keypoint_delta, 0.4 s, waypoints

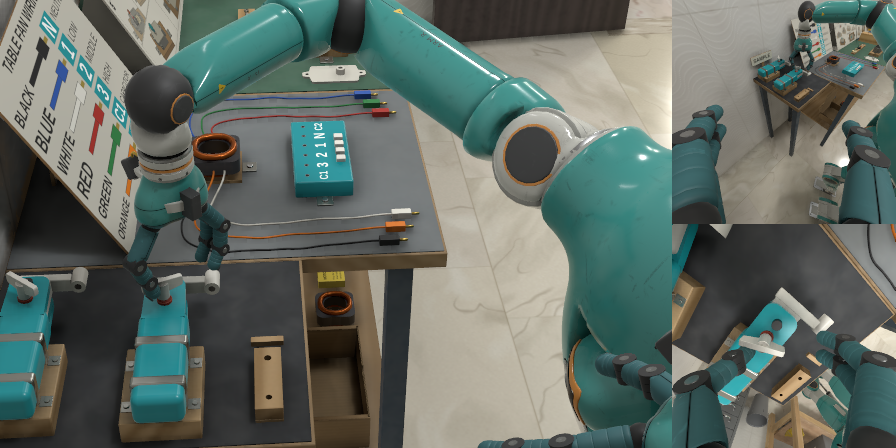R -182 804 980, 1 100 0, 69 0 73, 67, tips 0 -40 144, 12 43 145, -12 43 145. L 166 579 544, -67 46 59, 68 5 73, 126, tips 0 75 145, 12 -74 147, -12 -74 147. Base. Camera 907, 0 60 80, 100 0 0

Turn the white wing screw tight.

R487501550544499472457500526t500496500i500500500m500500500 L500500500 B500500500
